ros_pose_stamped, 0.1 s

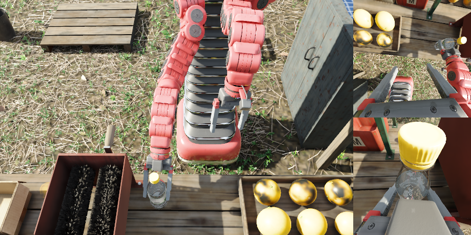R 821 -271 85, 71 -9 -69, -13 -99 0, 68. L 688 -43 306, 21 -8 -97, 20 -97 12, 80. Camera 1175 -175 1008, -60 -3 -80, -1 100 -2
right_pose: {position: {x: 0.8207, y: -0.2706, z: 0.0849}, orientation: {x: 0.919, y: -0.058, z: 0.390, w: 0.025}}
right_gripper: {position: 0.0680}
left_pose: {position: {x: 0.6878, y: -0.0432, z: 0.3058}, orientation: {x: 0.988, y: 0.104, z: 0.101, w: 0.050}}
left_gripper: {position: 0.0800}

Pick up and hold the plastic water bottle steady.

right_pose: {position: {x: 0.8208, y: -0.2709, z: 0.0853}, orientation: {x: 0.918, y: -0.058, z: 0.390, w: 0.025}}
right_gripper: {position: 0.0640}
left_pose: {position: {x: 0.6877, y: -0.0434, z: 0.3057}, orientation: {x: 0.988, y: 0.104, z: 0.101, w: 0.049}}
